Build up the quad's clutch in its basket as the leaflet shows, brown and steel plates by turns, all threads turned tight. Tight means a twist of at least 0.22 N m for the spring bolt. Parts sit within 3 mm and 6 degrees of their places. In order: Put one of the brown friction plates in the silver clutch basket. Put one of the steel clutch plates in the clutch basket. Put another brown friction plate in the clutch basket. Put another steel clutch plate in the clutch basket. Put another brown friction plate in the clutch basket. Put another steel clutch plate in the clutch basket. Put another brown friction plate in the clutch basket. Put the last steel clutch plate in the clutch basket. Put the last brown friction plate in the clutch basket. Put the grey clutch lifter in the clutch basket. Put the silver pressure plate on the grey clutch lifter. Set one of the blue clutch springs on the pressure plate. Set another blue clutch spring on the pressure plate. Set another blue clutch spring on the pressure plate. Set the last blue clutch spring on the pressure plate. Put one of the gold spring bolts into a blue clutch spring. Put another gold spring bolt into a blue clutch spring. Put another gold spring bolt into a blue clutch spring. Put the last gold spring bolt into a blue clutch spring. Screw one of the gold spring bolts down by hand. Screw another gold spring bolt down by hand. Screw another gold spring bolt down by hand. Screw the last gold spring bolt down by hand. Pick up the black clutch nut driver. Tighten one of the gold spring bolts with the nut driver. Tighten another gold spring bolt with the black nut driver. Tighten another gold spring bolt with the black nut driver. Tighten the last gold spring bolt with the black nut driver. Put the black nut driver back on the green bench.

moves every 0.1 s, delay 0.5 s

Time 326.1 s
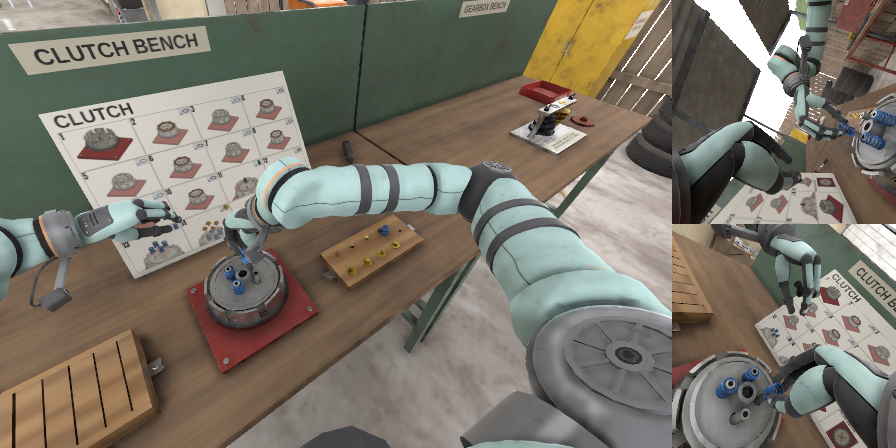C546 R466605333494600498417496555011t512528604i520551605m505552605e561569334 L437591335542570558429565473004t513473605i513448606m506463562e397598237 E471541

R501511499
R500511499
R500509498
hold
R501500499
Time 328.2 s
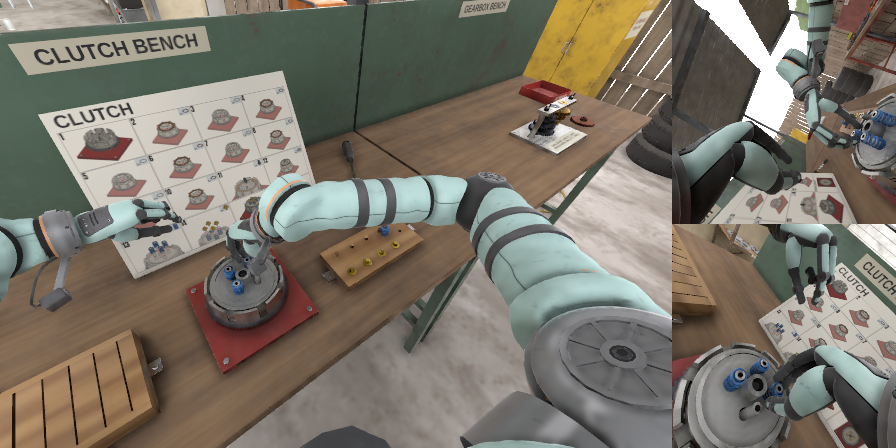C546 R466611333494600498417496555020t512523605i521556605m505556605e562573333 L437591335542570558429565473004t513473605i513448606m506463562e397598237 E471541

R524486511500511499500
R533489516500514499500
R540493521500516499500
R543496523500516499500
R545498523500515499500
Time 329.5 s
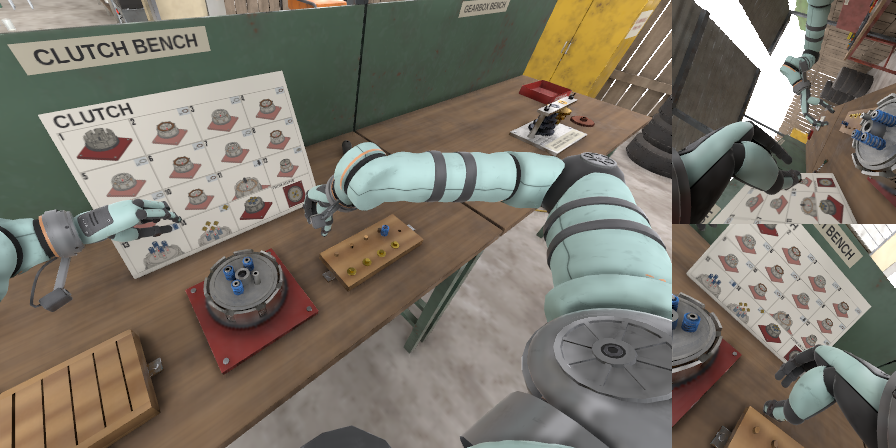C546 R500605352496600499450498586027t512519605i520560605m505559605e589559326 L437591335542570558429565473004t513473605i513448606m506463562e397598237 E471541

R533517517501513499500
R527519514500512499500
R519521510500510499500
R512521506501508499500
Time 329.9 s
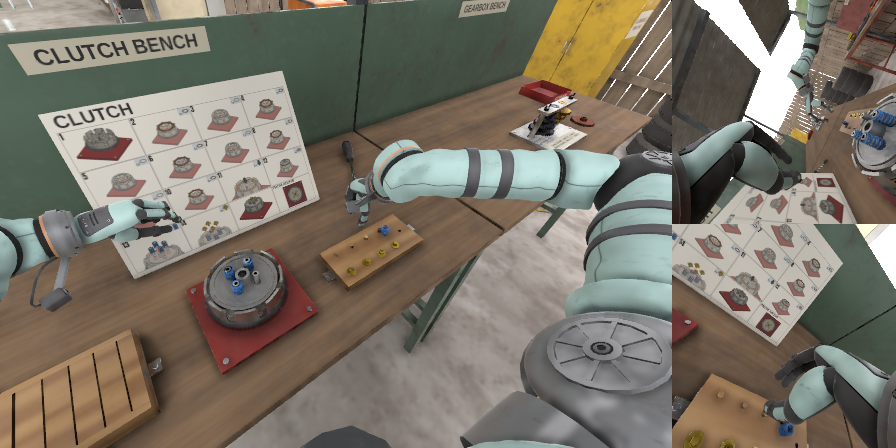C546 R520608362497600500470500595027t512519605i520560605m505559605e599553319 L437591335542570558429565473004t513473605i513448606m506463562e396598237 E471541

R506513502
R501505499
hold
R500499498
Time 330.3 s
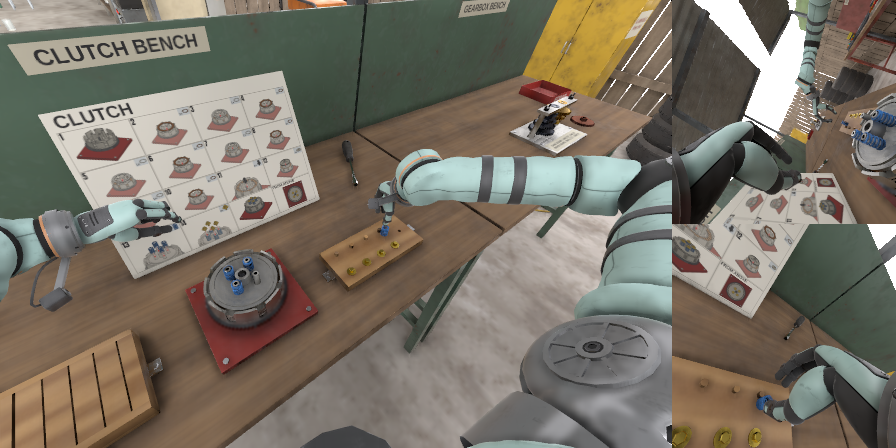C546 R535616371499600500490500599027t512519605i520560605m505559605e603553316 L437591335542570558429565473004t513473605i513448606m506463562e396598237 E471541

hold
hold
R499498499500501500500
hold
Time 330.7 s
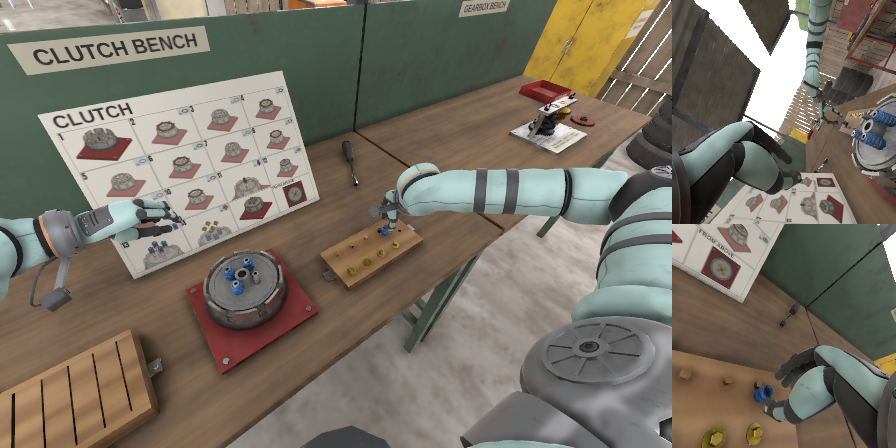C546 R538623373500600500497500600027t512519605i520560605m505559605e603556316 L437591335542570558429565473004t513473605i513448606m506463562e396598237 E471541

R499499499500500500500
hold
hold
R500503500
R499508501
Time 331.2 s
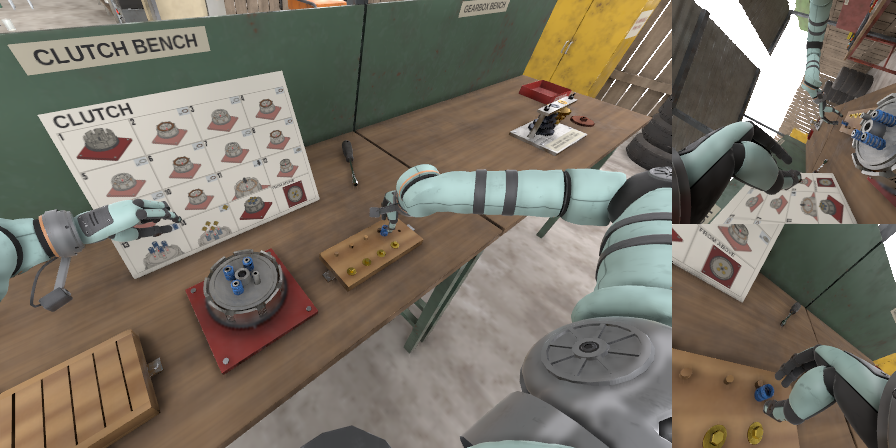C546 R538623373500600501498499600027t512519605i520560605m505559605e603557316 L437591335542570558429565473004t513473605i513448606m506463562e396598237 E471541

R499509501
R499508500
R499504499
hold
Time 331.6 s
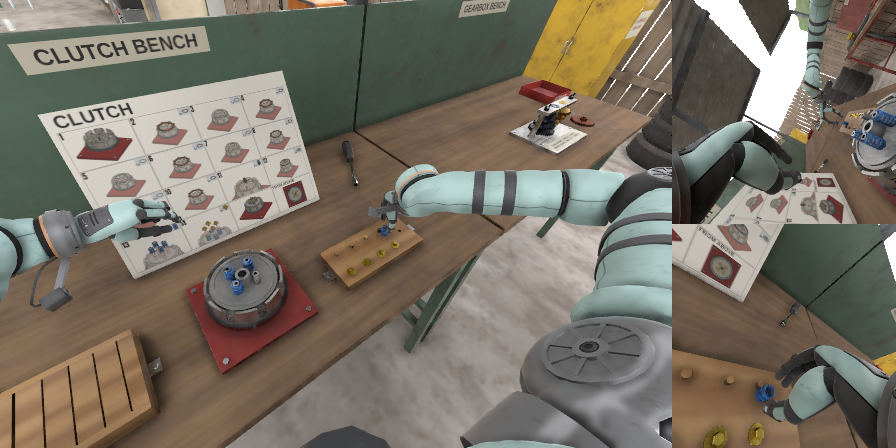C546 R538623373500600500498500600027t512519605i520560605m505559605e603557316 L437591335542570558429565473004t513473605i513448606m506463562e396598237 E471541

R500498499
Rt501506500i500495500m500495500
hold
Rt500506500i500495500m500494500
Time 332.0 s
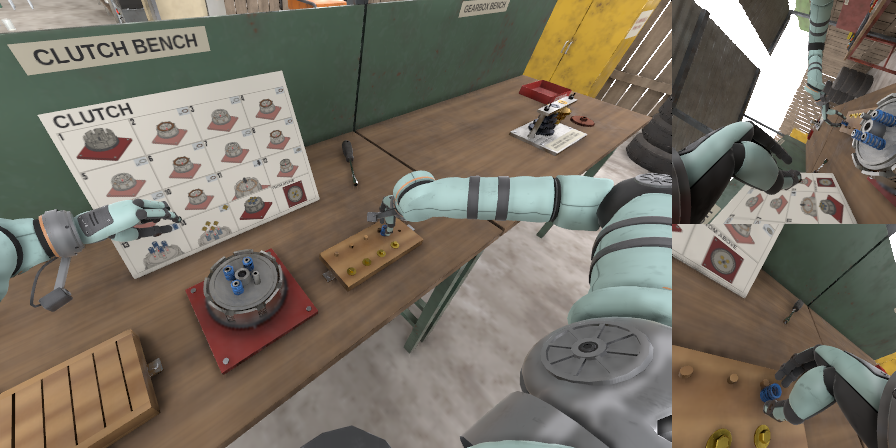C546 R538628373500600500497500600027t512519605i520560605m505559605e602560317 L437591335542570558429565473004t513473605i513448606m506463562e396598237 E471541

Rt500505500i500495500m500494500
Rt500504500i500495500m500494500
Rt500505500i500495500m500494500
Rt500501499i500499500m500498499
Rt500506498i500498499m500498498
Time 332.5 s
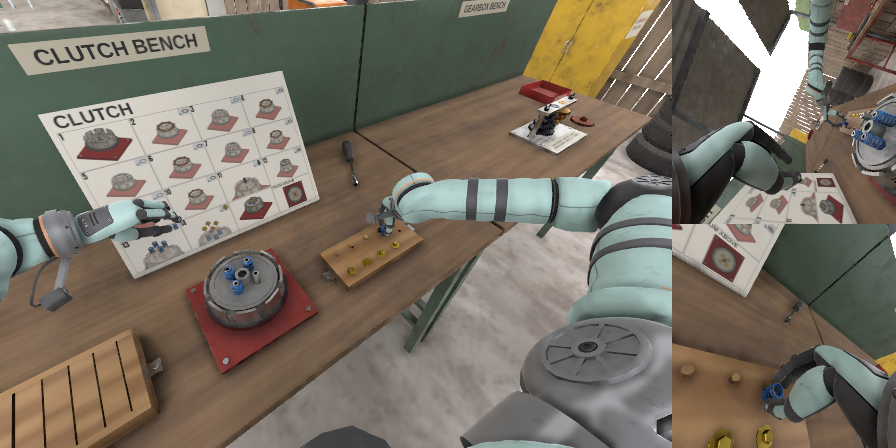C546 R538628374500600500498500600021t513523605i520556605m505556606e602560317 L437591335542570558429565473004t513473605i513448606m506463562e396598237 E471541

Rt501510496i499497498m500496497
Rt501513496i499495498m500495497
R500493498t501511497
R499484498
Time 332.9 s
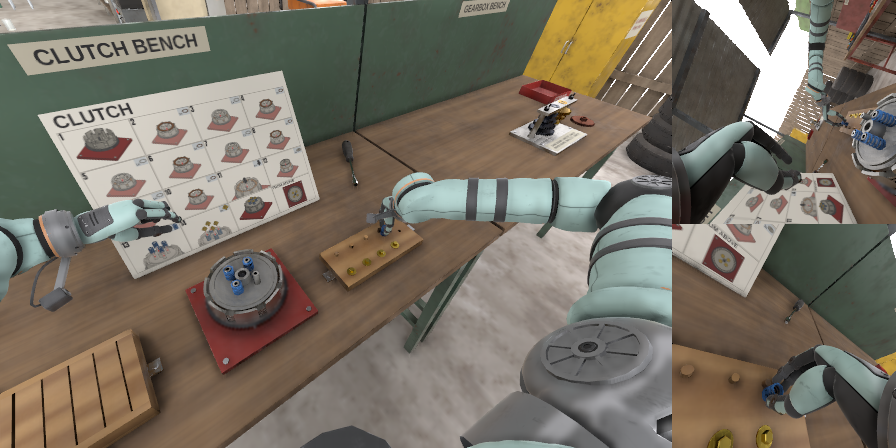C546 R538628374500600500498500600013t513526605i520552606m506551606e602560317 L437591335542570558429565473004t513473605i513448606m506463562e396598237 E471541

R495474496m499494498
R490466492
R483463487
R475463481
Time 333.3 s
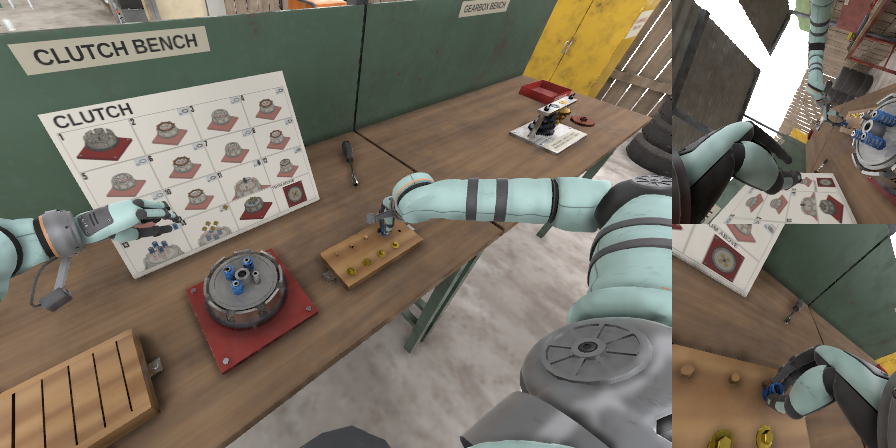C546 R538628374500600500498500600011t513528604i520552605m506551605e602560317 L437591335542570558429565473004t513473605i513448606m506463562e396598237 E471541

R469467477
R465472474e478499517
R462478472e472501520
R460482471
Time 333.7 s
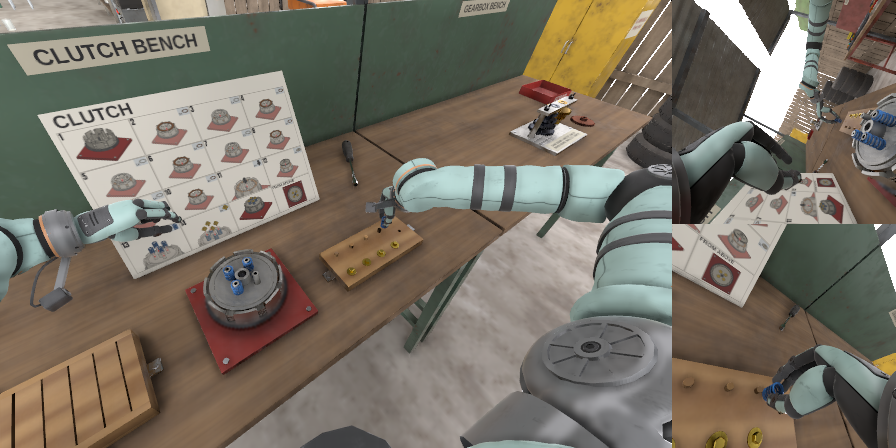C546 R536618372500600501497499600011t513528604i520552605m505551605e602555317 L437591335542570558429565473004t513473605i513448606m506463562e396598237 E471541

R459485470
R459489470
R459492469
R459494469
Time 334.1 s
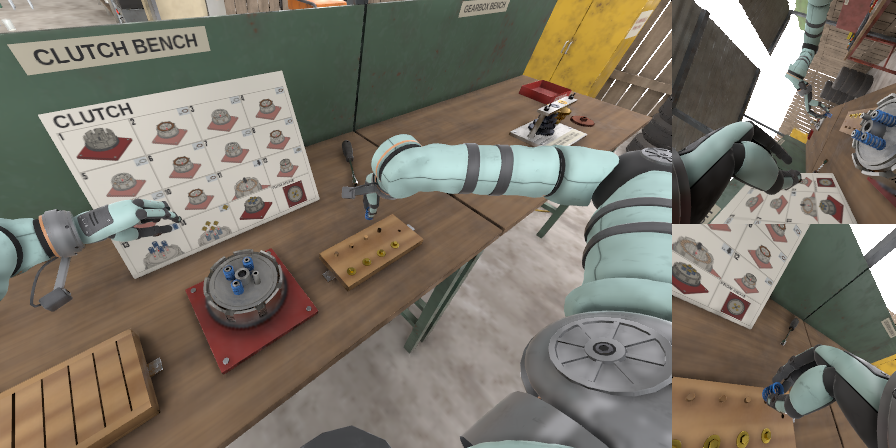C546 R523604363500600501498499600011t513528604i520552605m505550605e596553322 L437591335542570558429565473004t513473605i513448606m506463562e396598237 E471541

R458496470
R458499469
R460501470
R463504472e453500501
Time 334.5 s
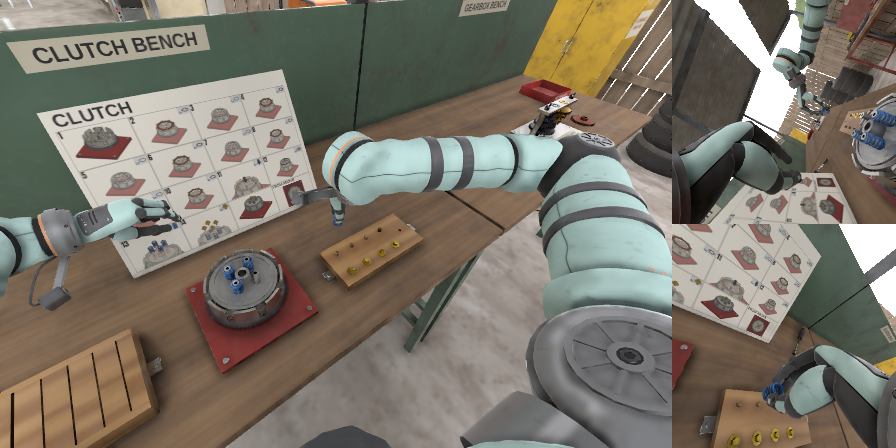C546 R505598350500600501497499600011t513528604i520552605m505550605e581554331 L437591335542570558429565473004t513473605i513448606m506463562e396598237 E471541

R469508476
R476512481
R486512488
R495507495
